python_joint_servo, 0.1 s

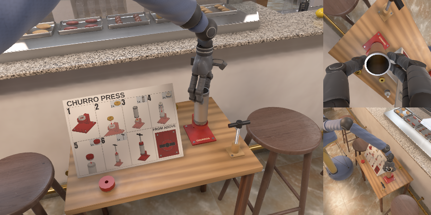R joints -18 124 -47 71 -28 50 -37, 405 -1092 213, 1 2 -100, -63 78 1, 48, tips 0 -36 176, 15 35 178, -15 33 178. Torso joints 640. Base. Camera -351 -673 758, 78 -25 -57, -34 -94 -5
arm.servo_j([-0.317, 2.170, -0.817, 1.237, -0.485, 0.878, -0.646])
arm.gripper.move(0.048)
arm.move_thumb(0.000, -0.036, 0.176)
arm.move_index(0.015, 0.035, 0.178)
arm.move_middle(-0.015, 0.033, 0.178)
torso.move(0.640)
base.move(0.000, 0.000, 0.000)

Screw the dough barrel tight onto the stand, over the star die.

arm.servo_j([-0.275, 2.125, -0.752, 1.205, -0.669, 0.844, -0.313])
arm.gripper.move(0.033)
arm.move_thumb(0.000, -0.016, 0.170)
arm.move_index(0.015, 0.019, 0.175)
arm.move_middle(-0.015, 0.019, 0.175)
base.move(0.000, 0.000, -0.001)
